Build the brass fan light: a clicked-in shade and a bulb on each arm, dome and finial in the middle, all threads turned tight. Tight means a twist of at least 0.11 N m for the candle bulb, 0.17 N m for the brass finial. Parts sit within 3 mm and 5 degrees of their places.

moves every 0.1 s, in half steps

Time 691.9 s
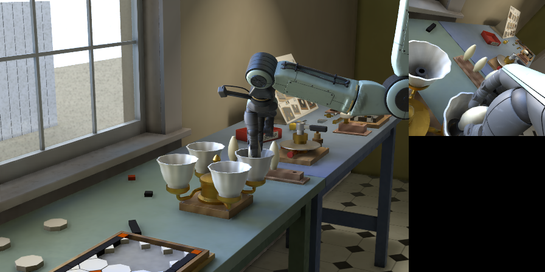C514 R533603652499600501513499599024t520534648i531577650m509578650r487551567e618560610

Rt500503500i500498500m500498500
R501500498498496499500t499500500i500501500m500501500
Rt499499500
R500502500500492500500m500501499
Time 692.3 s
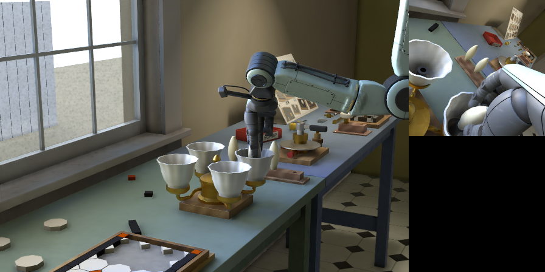C514 R533603652500600500511500599027t520533649i531579650m508579650r487551567e618560610

R500502500500484500500t500499500i499500500
R501500498500458500500t500496500i500503500m500504500
R501500498500432500500t500495499i500504499m500505500
R502498501499424502500t500497499i500504499
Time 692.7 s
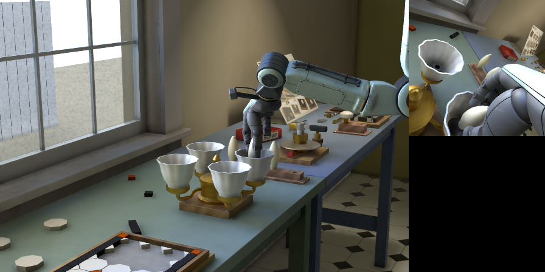C514 R533603652501600500480500598034t520529648i531582650m508583650r487551567e626560609

R502498501499428502500i500502500m500501500r500499503
R500500500501434503500t500501500r500497507
R500500500501440503500t500500501r500497508
R500500500500444500500t500500501r500499507
